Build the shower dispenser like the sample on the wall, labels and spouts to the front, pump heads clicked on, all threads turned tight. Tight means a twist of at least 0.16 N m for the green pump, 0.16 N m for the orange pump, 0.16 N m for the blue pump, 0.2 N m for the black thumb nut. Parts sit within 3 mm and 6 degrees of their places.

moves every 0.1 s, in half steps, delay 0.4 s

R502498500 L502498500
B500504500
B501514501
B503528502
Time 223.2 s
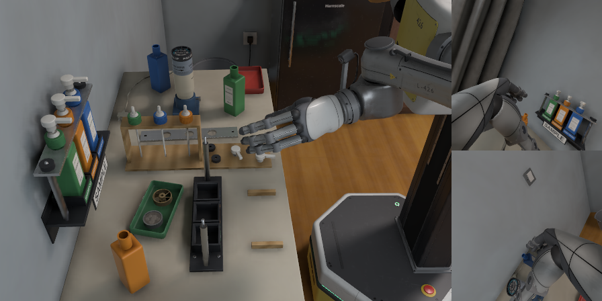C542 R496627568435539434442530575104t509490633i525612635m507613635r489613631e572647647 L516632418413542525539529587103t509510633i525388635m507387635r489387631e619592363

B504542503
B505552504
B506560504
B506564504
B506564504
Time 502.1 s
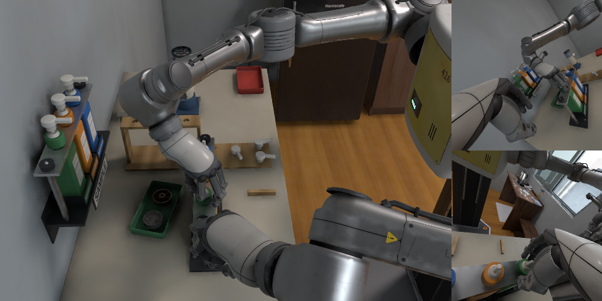C542 R488668410501600500578499438029t515527635i526573636m507573635r489543571e526619484 L498644354469591529565542437029t515472634i526427635m507426635r489457571e612595305

R504498506498592502500t503530489i498485495m499486494r500500497e486478614
R506496504498600502500t503529489i498484495m500485494r500500497
R506496502498598500500t502529490r500500497e507426570
R506498500496592500500t502529490r500500497e515402536
R504498502498584502500t502529489r500500497
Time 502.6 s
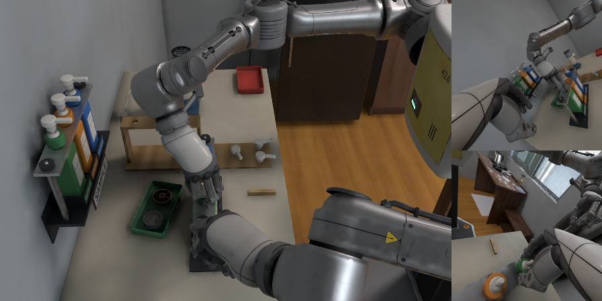C542 R488668410501600500545500411024t515531634i526571635m506572635r489544569e522616506 L497644354469591529565542437029t515472634i526427635m507426635r489457571e612595305

R504498502498582502500t502526491i497486496m499487495r500501497e516436498
R504498502498584500500t502525491i497487496r500501497e500502500
R504498502498590502500t502524492i497488496m499488496
R502498502500596502500t501523493r500501498
R502498502500602502500t501522493i497489497m499486495
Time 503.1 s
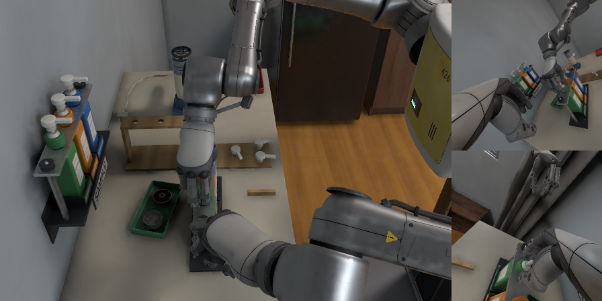C542 R488668410500600500467500406024t515530634i527570635m507571635r489544564e526595515 L498644353469591529565542437029t515472634i526427635m507426635r489457571e612595305

R502498502500604502500t501523493r500501499
R500498504502606502500t501522493m499485494r500501499e511492404
R498498508502606502500t501521493i498492497m499483494
R498498512504604502500t500519494i498494498m498482493e522500394
R500498516504588500500t500517494i499497499m498483494e523500404
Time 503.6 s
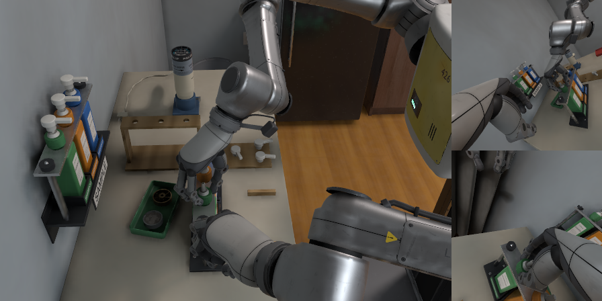C542 R489668409500600498408499460023t515532634i526568635m507574636r489545561e525598506 L498644353469591529566542437029t515472634i526427635m507426635r489457571e612595305

R504496514504568500500t500518494m498481493e525494422
R506498514502540500500t502520493i498495498m499485495e517498450
R506498514502518500500t502521493i497493498m499484495
Rt502521493i497491497m499485495
Rt502521493i497491497
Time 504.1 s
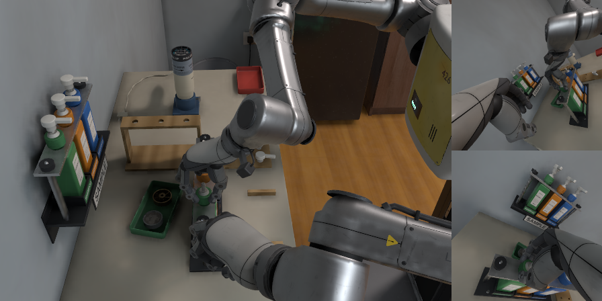C542 R488668408499600499409499541021t516533633i527565634m507575636r489546560e530596484 L497644353470591529566542438029t515472634i526427635m507426635r489457571e612595305

Rt501516495i498494498m499489496
Rt500505499i499498500m499496499
Rt500499500i500501500m499500500
Rm500501500
R504498508
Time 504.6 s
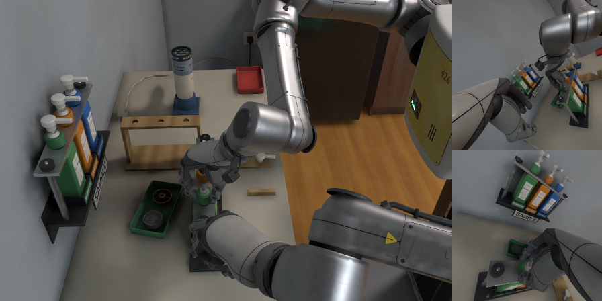C542 R488668408498600500414499551023t516532634i527567635m508575636r489546560e531596481 L497644353469591529565542437029t515472634i526427635m507426635r489457571e613595305

Rt500500499i499499500m500501500
Rt500499500i499500499m500503500
Rt499496500i499505499m500504500r500499503
Rt499495500i498506499m499502499r500499506
Rt499497500i498506500m499499499r500499506
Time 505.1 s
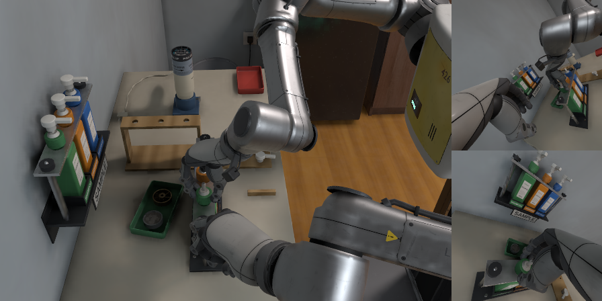C542 R489668409499600500415499552029t515529634i527571636m508576636r489546560e531596481 L498644354469591529565542437029t515472634i526427635m507426635r489457571e612595305

R502494502i499502500r500499506
R502474502i500500501r500499505
R502454504r500499504
R508440508
R520442516500498500500
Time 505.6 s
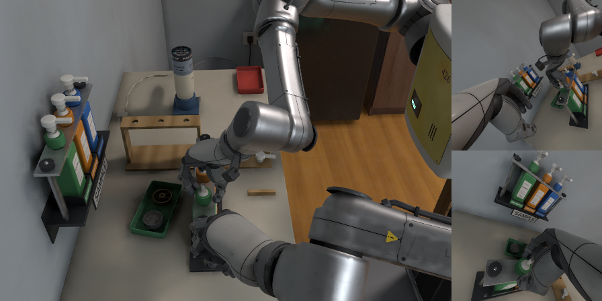C542 R489668409499600500415499552037t514524634i525578635m507578635r489544568e531596481 L498644354469591529565542437029t515472634i526427635m507426635r489457571e612595305

R539460543500486500500
R557486571500476500500
R561508593500468500500e487476608
R559522599500464498500e490486616
R551532601502462498500
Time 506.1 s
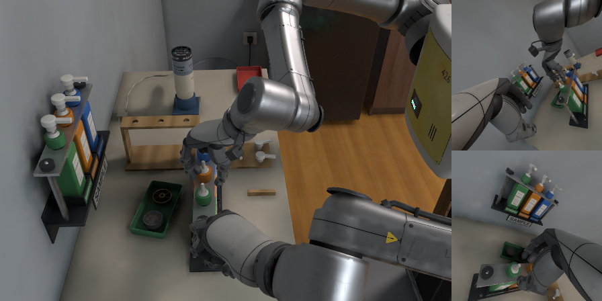C542 R492656413498600500413498549037t514524634i525577636m507578635r489544571e532588488 L498644353469591529565543437029t515472634i526427635m507426635r489457571e612595305

R541540603502462498500
R531548602502462498500
R525554602500462498500
R519558600500462498500e512544626
R513562600500464498500e522546626
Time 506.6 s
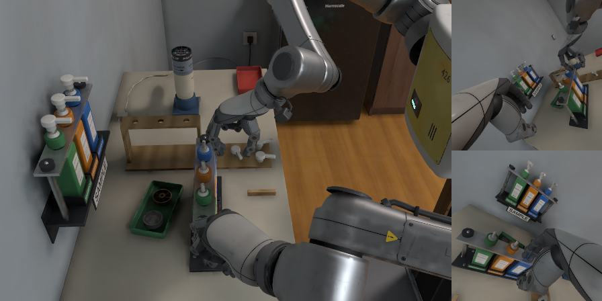C542 R505662437497600500402497519037t514524634i525577636m507578635r489544571e529585518 L498644354469591529565543437029t515472634i526427635m507426635r489457571e612595305

R505564598500464500500e530556624
R499566594500464500500e540558625
R491568592500466500500e546556611
R487568586500470500500e549550595
R485556568498480500500
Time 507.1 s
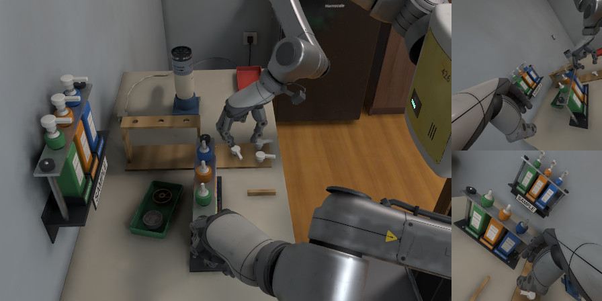C542 R509677463498600500401498486037t514524634i525577636m507578635r489544571e533597551 L498644354469591529565542437029t515472634i526427635m507426635r489457571e612595305

R489540548498490500500
R494520526500496500500
hold
hold
hold
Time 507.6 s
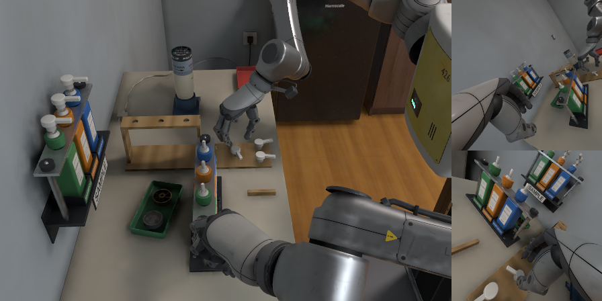C542 R506692481498600499407498464037t514524634i525577636m507578635r489544571e544608573 L498644354469591529565542437029t515472634i526427635m507426635r489457571e612595305

hold
hold
R500498502
R498498500
hold
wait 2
